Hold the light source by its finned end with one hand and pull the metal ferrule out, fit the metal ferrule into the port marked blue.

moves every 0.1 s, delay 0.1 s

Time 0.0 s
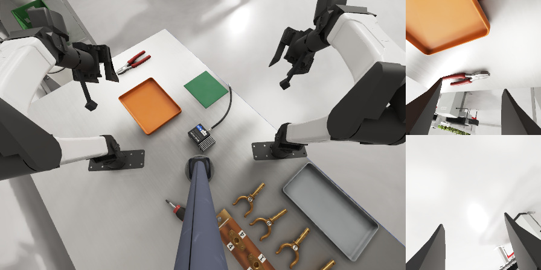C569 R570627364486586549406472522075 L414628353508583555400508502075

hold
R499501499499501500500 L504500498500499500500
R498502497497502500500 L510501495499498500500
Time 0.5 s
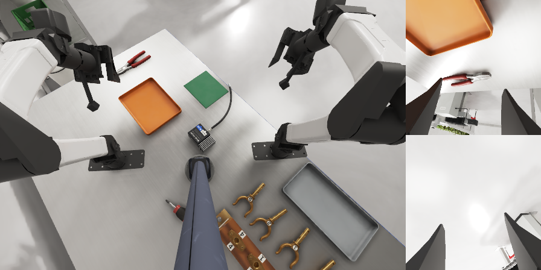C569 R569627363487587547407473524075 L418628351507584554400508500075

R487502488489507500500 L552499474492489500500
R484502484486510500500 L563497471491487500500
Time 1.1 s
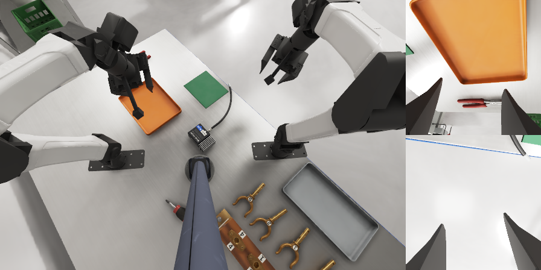C569 R557628353493598520414484549051 L453626336498592540403508475075

R461498466470520500472 L566500464491486501500
R457498462468521501500 L566504462491486501500
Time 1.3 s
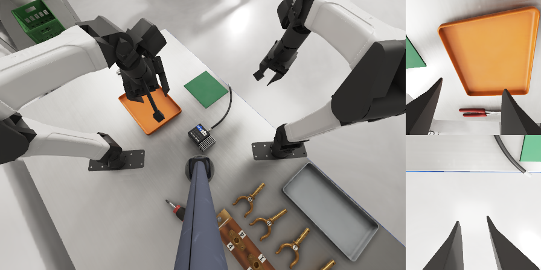C569 R550628347494600502421494561023 L466625329495594534406506467075

R454502460467522502500 L564510460491487501500
R454507460468523502500 L560517459492488501500
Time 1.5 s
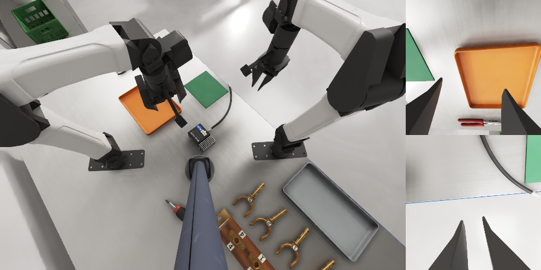C569 R542628340492598481431508572023 L479627322492596528409504458075

R457512464469522502500 L554521458492489501500
R462517467469519500500 L549523459493490500500
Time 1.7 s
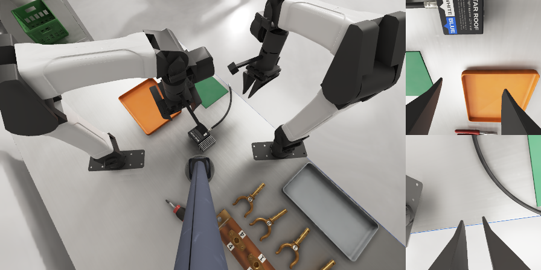C569 R533630333486592464442522578023 L489630314490597522412502452075

R469519473473515499500 L540522463494491500500
R475520479478512498500 L531520468495493500500
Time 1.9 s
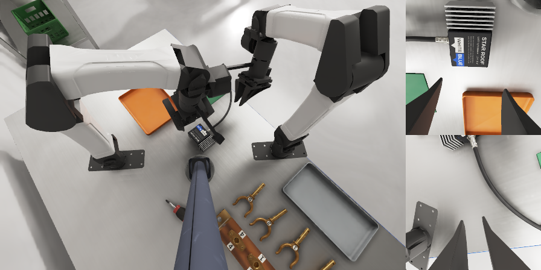C569 R527634327482584449450537578023 L497635307489598518415500447075

R481517485484509499500 L523516475496495500500
R487513490489506499500 L516511483
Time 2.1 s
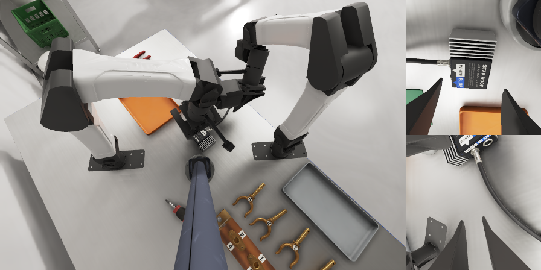C569 R523637324480578441455546577023 L502638302488598515417498444075

R492508494494504500500 L509506490499498500500
R496504498497502500500
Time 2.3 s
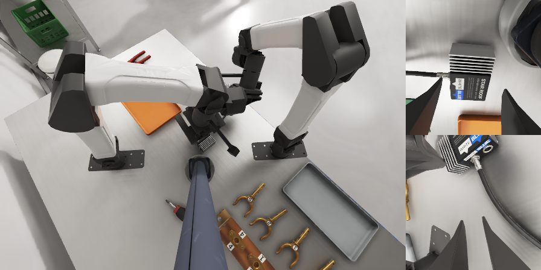C569 R522639323478576438457549575023 L503639300488598514417498444075

hold
L502501500
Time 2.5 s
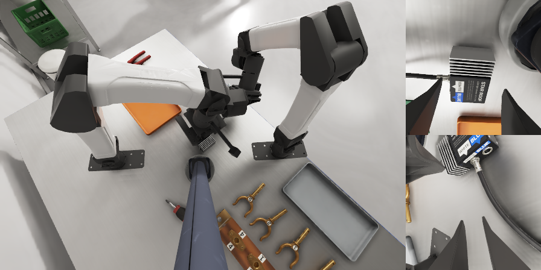C569 R522639323478575438457550575023 L504639300487598514418498443075

hold
L502503499500499499500
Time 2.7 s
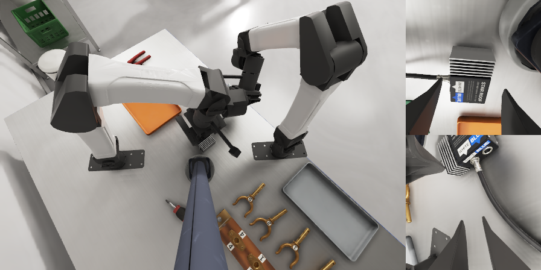C569 R522639323478575438457550575023 L504639300487598514418498443075

L503508499500498498500
L504515499500497497500
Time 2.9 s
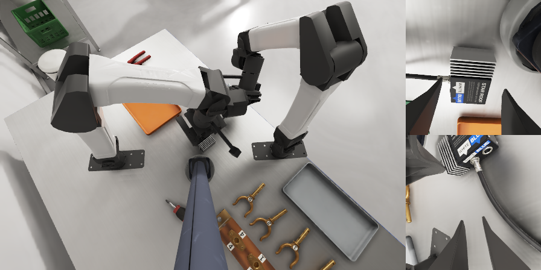C569 R522639323478575438457550575023 L504641300488598514418498443075

L506521498501496497500
L506523498
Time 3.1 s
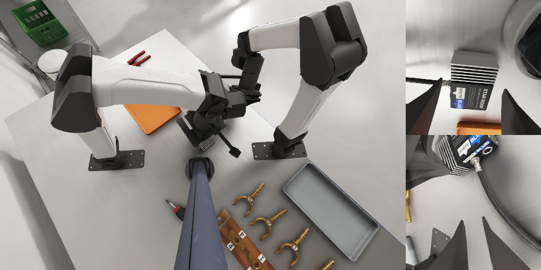C569 R522639323478575438457550575023 L505644300490598515419500441075

L503523498500498499500
L501519499500499499500
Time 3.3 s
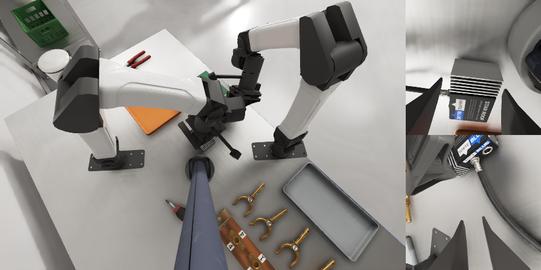C569 R522639323478575438457550575023 L506647299490598515420501440075

L501515499
L501509499
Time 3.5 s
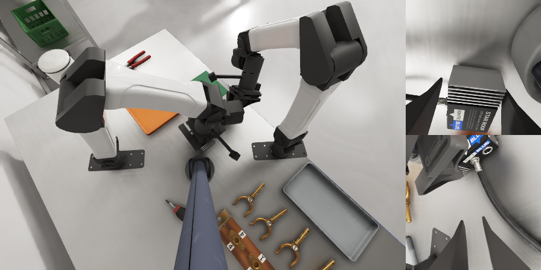C569 R522639323478575438457550575023 L506651299491598515420502440075

hold
hold
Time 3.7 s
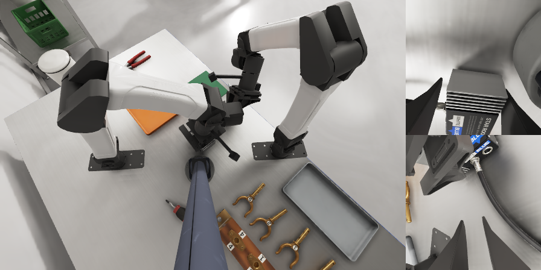C569 R522639323478575438457550575023 L506652299491598515420502440075

L500501500500499500460
L500501500500499500460
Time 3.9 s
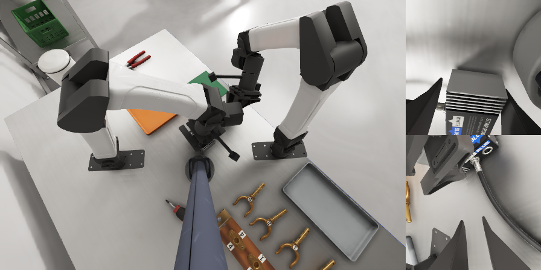C569 R522639323478575438457550575023 L506652299491598515420502440073

L501501500500500500460
L501501500500500500490
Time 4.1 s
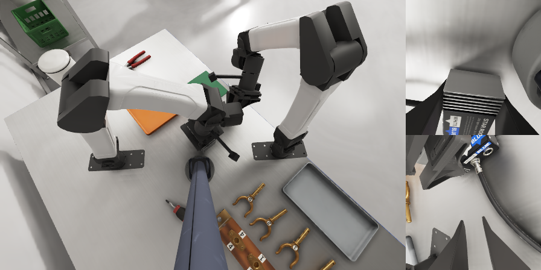C569 R522639323478575438457550575023 L506652299490598515420501440060

L501501500500500500490
L502501500500500500490
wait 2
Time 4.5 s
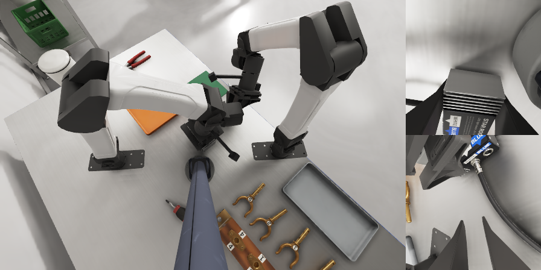C569 R522639323478575438457550575023 L506652299490598515420501440060

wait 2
R496501502 L501498502500502499500
R492503505 L501495505500504499500
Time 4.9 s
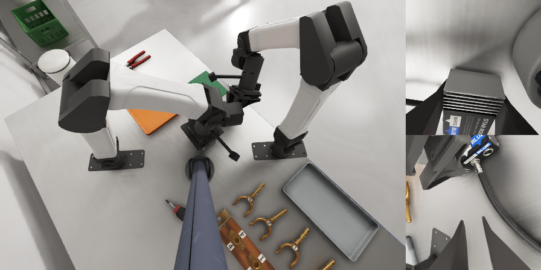C569 R522639323478575437457550575023 L506652299490598515420501440060

R487506509499501501500 L500494511500509499500
R482509512 L500495515500512499500
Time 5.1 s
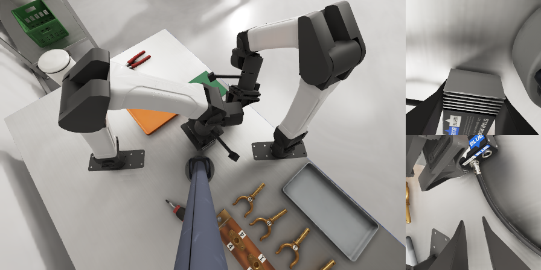C569 R520640324478575437457550575023 L505652300491598515418501442060

R479510513499501500500 L499500514501512499500
R479509513499501500500 L499504510501509500500
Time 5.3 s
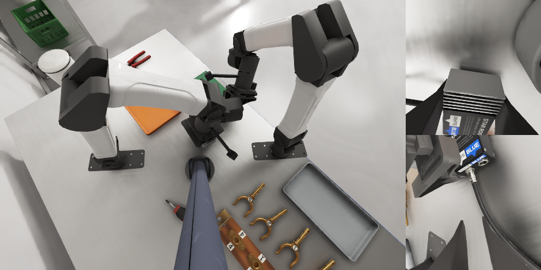C569 R517642326478574437457551575023 L505651303492598515414501449060

R483507511 L497508507501505501500
R488505508499501501500 L495509503500502503500
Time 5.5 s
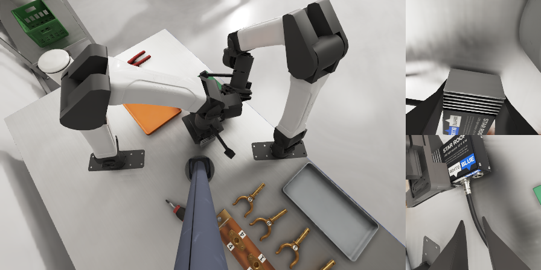C569 R513643328478574437457551575023 L505652305493598516412501453060

R493503504 L495508501
hold
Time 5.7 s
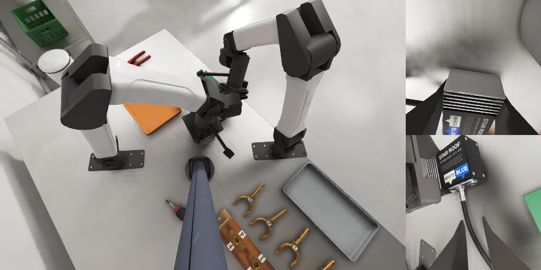C569 R511644330477574436457551574023 L505652305493598516412501453060

hold
hold
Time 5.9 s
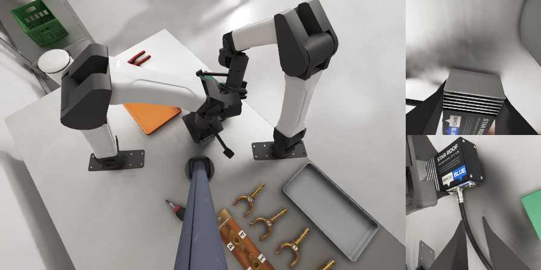C569 R511644330477573436457551574023 L505653305493598516412501453060

R495503489499501503500
R492506478498501505500
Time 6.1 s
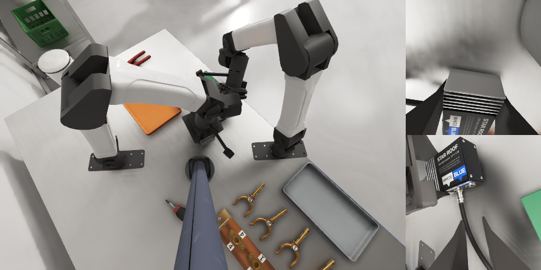C569 R511645328476573436457551574023 L505653305493598516412501453060

R492506474498501506500
R493506478499501505500
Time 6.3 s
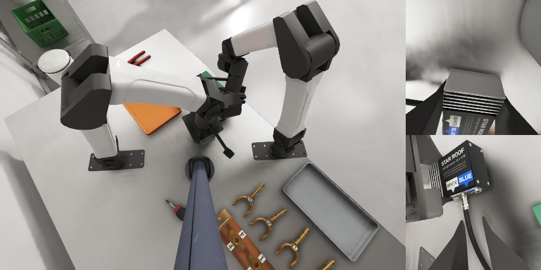C569 R510646324474572435456551574023 L505653305493598516412501453060

R495503486
hold
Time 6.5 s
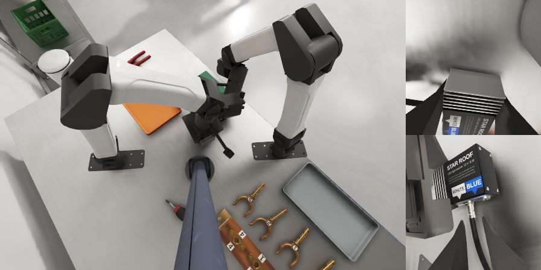C569 R509647321472570435455550574023 L505653305493598516412501453060

R499500498
hold
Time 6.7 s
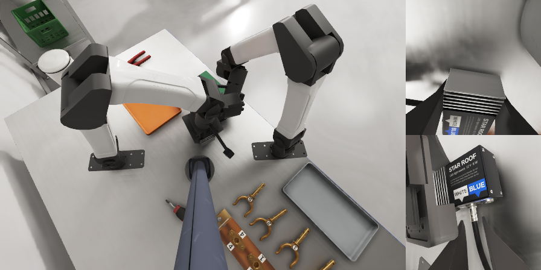C569 R508647320472570435454550574023 L505653305493598516412501453060

R499500499
R497504496500501501500
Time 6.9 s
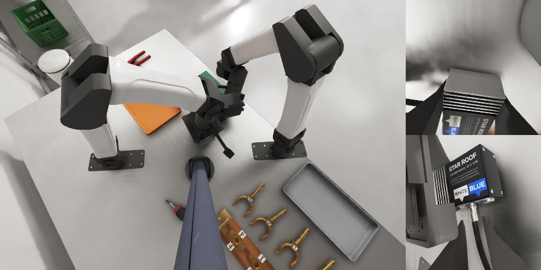C569 R508647320472570435454550574023 L505653305493598516412501453060

R496508493
R495509492
